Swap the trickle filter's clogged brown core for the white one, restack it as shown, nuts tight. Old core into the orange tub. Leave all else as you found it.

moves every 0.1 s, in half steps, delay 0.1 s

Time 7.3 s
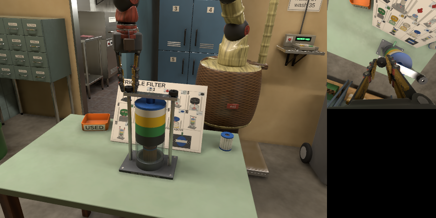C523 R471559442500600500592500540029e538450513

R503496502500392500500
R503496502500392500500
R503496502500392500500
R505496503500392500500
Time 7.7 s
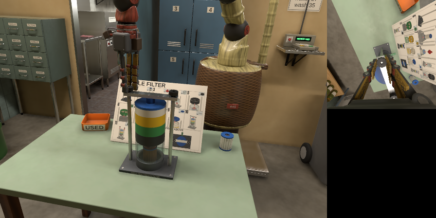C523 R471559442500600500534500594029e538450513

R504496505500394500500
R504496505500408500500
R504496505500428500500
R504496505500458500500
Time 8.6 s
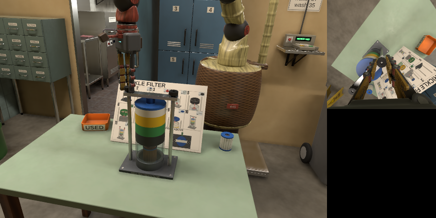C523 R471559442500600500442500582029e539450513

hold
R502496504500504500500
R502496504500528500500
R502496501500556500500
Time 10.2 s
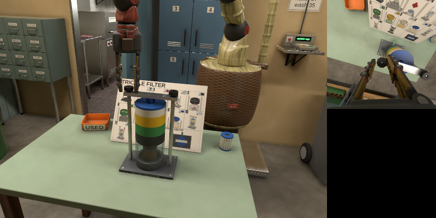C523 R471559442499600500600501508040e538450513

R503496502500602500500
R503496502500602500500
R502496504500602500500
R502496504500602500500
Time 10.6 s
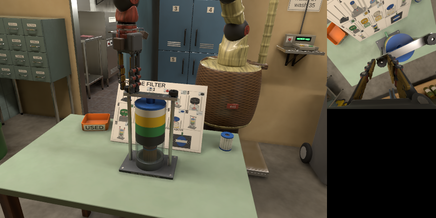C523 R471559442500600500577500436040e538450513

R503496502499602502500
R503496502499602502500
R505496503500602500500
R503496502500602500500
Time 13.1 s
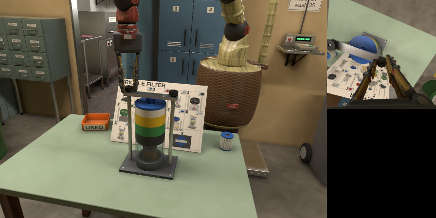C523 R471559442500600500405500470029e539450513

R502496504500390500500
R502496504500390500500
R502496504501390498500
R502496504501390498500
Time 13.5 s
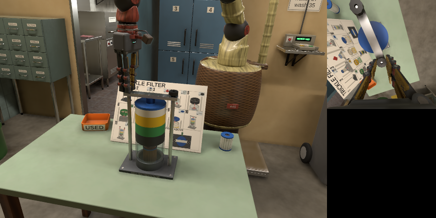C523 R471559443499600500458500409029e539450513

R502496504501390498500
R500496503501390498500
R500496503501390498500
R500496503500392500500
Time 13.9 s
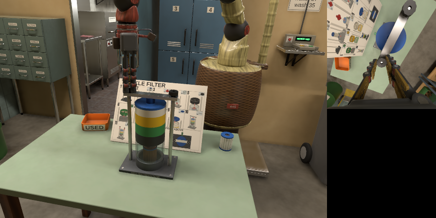C523 R471559442500600500539500408029e539450513

R500496503500392500500
R500496503500390500500
R500496503500390500500
R500496503500390500500
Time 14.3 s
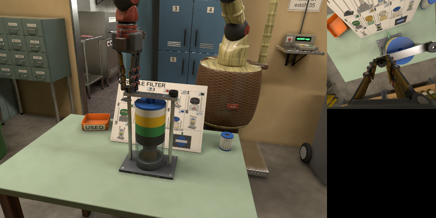C523 R471559442500600500594500466029e538450513

R500496503500390500500
R502496501500390500500
R502496501500390500500
R502496501502390501500
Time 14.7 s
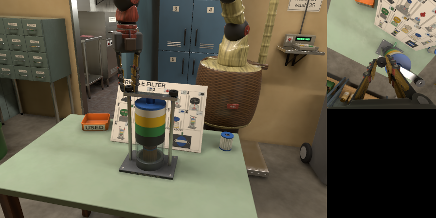C523 R471559442500600499588500547029e538450513

R502496501502392501500
R502496501500392500500
R502496501500390500500
R502496501502390501500
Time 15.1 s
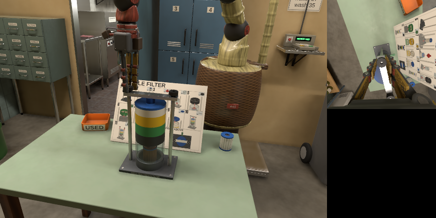C523 R471559442500600500525500597029e538450513

R503496502502392501500
R503496502500406500500
R502496501500426500500
R502496501502458501500
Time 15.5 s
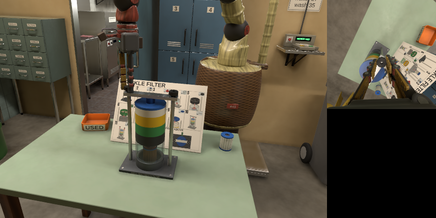C523 R471559442500600500453500588029e538450513

hold
R502496501500498500500
hold
hold
R502496501499500502511
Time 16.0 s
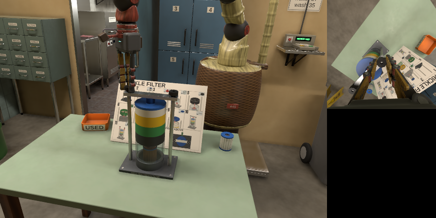C523 R471559442500600500442500582029e538450513

R502496501499498502500
hold
R502496501500504500500
R502496501500528500500
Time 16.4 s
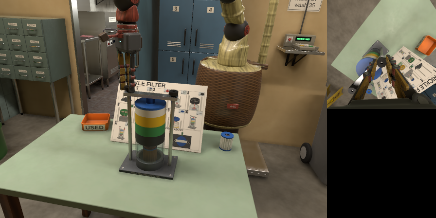C523 R471559442500600500442500581030e538450513

R502496504500554500500
R502496504500578500500
R503496502500596503500
R503496502500602503500
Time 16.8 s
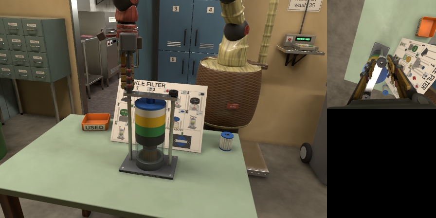C523 R471559442500600500485500599040e538450513

R503496502500602500500
R500496503500602500500
R500496503500602500500
R502496504499602502500
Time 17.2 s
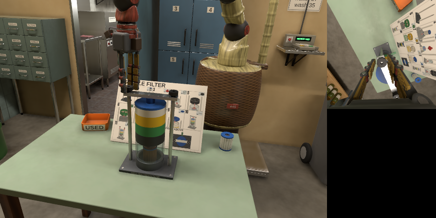C523 R471559442500600500558500581040e538450513

R502496504499602502500
R503496502500602500500
R503496502500602500500
R500496503500602500500
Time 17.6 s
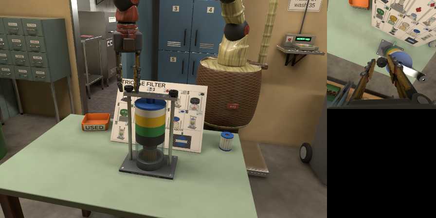C523 R471559442500600500598500517040e538450513

R502496504500602500500
R502494504500602500500
R503496502499602502500
R503496502499602502500
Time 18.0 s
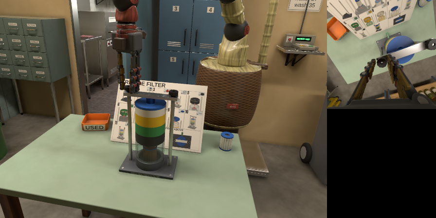C523 R471559442500600500582500443040e538450513

R505496503500602500500
R503494502500602500500
R503496502500602500500
R503496502500602500500
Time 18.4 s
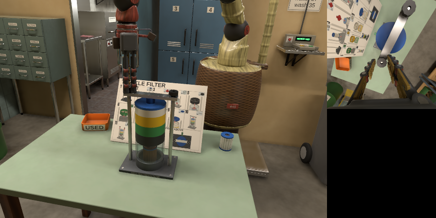C523 R471559442500600500519500402040e539450513

R503496502499602502500
R503496502499604502500
R503496502500604500500
R503496502500602500500
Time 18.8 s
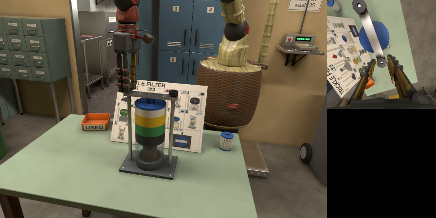C523 R471559443500600500444500417040e539450513

R502496501499602502500
R503496502499602502500
R503494502500598500500
R503494502500586500500
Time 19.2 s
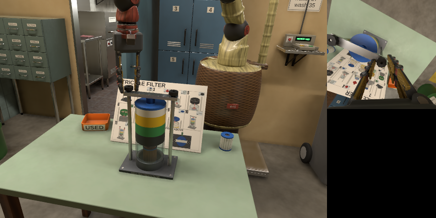C523 R471559442500600500402500479040e539450513

R502496501499570502500
R502496501499540502500
R503496502
hold
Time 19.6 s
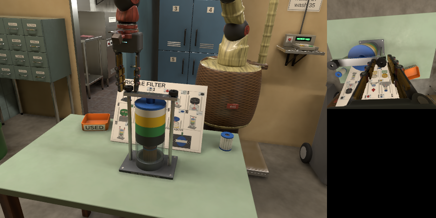C523 R471559442500600500402500521040e539450513

R503496502500500500500
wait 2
R502496501500498500480
R502496501500496500500
R502496504
R502496504500494500500
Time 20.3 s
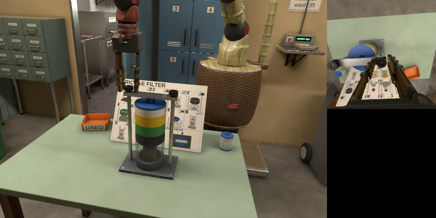C523 R471559442500600500402500520040e539450513

R502496504500470500500
R503496502500440500500
R503496502500414500500
R502496504500398500500
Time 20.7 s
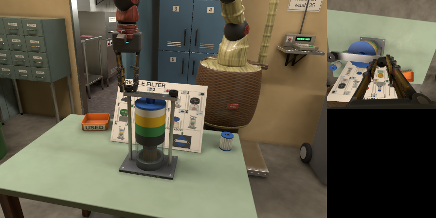C523 R471559442500600500400500496030e539450513

R502496504500392500500
R502496504500392500500
R500496503500390500500
R500496503500390500500
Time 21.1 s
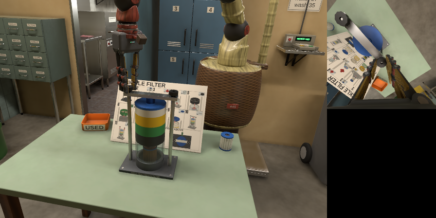C523 R471559443499600500432500426029e539450513

R500496503501390498500
R500496503501390498500
R500496503501392498500
R500496503500392500500
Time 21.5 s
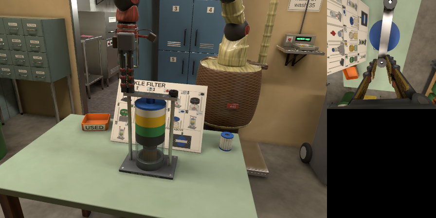C523 R471559443500600500509500400029e539450513

R500496503500390500500
R500496503500390500500
R502496501500390500500
R502496501500390500500
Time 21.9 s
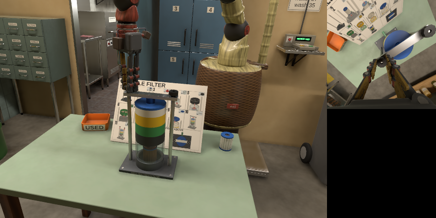C523 R471559442500600500579500439029e538450513

R502496501500390500500
R502496501500390500500
R502496501500390500500
R502496501500390500500
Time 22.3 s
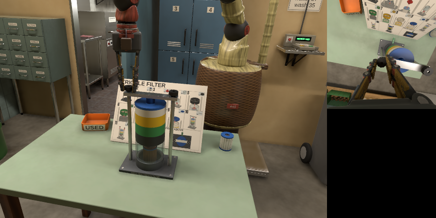C523 R471559442500600500598500518029e538450513

R502496501500392500500
R502496501500392500500
R502496501500390500500
R503496502500390500500
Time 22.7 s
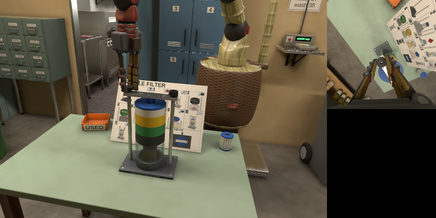C523 R471559442500600500554500584029e538450513

R503496502500390500500
R503496502502392501500
R503496502500406500500
R503496502500426500500
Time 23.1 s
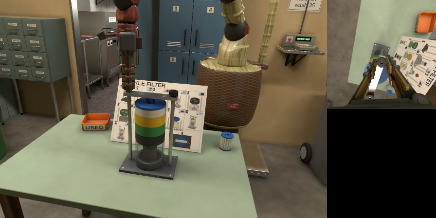C523 R471558442500600500474500597029e539450513

R500496503502458501500
R500496503500486500500
hold
hold
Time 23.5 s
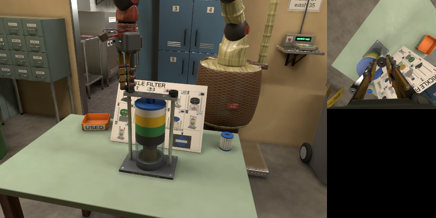C523 R471558442500600500442500582029e538450513

R502496501500500500511
R502496501500498500500
hold
R502496501500504500500
R503496502500530500500
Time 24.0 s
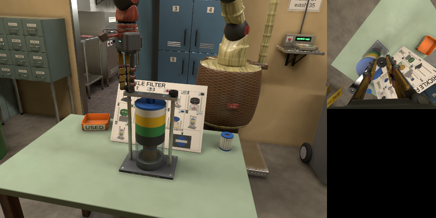C523 R471558442500600500441500581032e538451513

R503496502500560503500
R503496502500586503500
R503496502500602500500
R500496503500608500500
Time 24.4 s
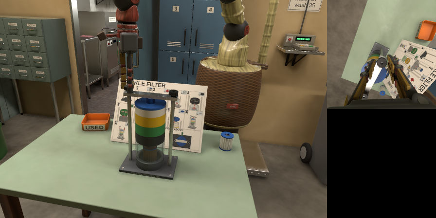C523 R471559442499600500479500598040e539450513

R499496504500610500500
R502496504499610502500
R502496504499610502500
R503494502500610500500
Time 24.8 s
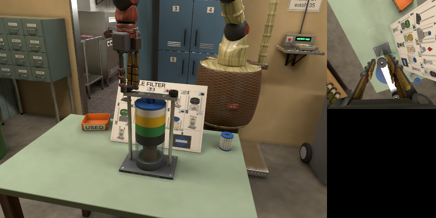C523 R471559442500600500557500582040e538450513

R503494502500610500500
R500496503500608500500
R502498504500608500500
R502496504500610500500
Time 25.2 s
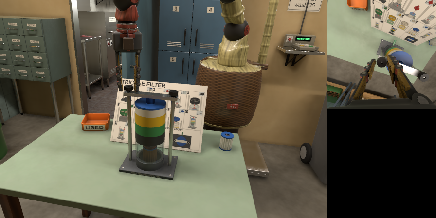C523 R471558442500600500599500513040e538450513

R503496502499610502500
R503494502499610502500
R505496503500610500500
R503496502500610500500
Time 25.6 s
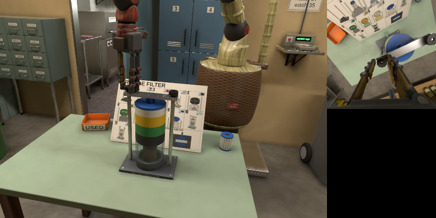C523 R471558442500600500576500435040e539450513

R503496502500610500500
R503496502500610500500
R503496502500610500500
R503496502499610502500
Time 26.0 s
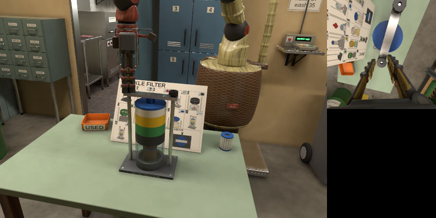C523 R471559442500600500503500400040e539450513

R503494502499610502500
R503494502500608500500
R503496502500606500500
R503498502500594500500
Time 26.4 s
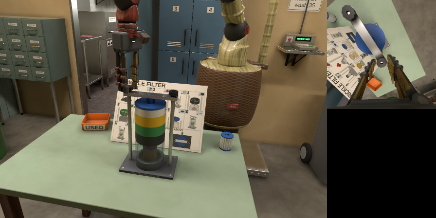C523 R471558442500600500429500430040e539450513

R503496502499574502500
R503496502499542502500
R503496502500514500500
hold
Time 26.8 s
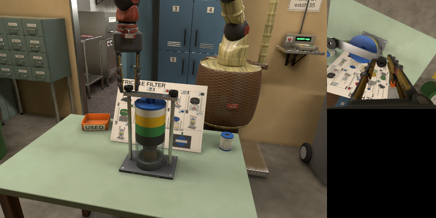C523 R471558442500600500403500478040e539450514

hold
R502496501500498500480
hold
R502494504499498502500
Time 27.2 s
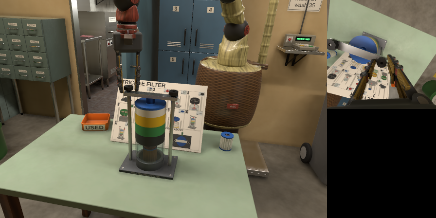C523 R471559442500600500402500478040e539450513

R502494504499492502500
R502494504500468500500
R503496502500440500500
R503496502500416500500
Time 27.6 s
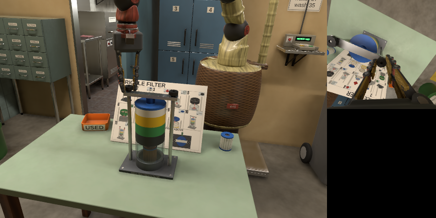C523 R471558442500600500405500467029e539450513

R502496504501400498500
R502496504500392500500
R502496504500390500500
R502496504501390498500
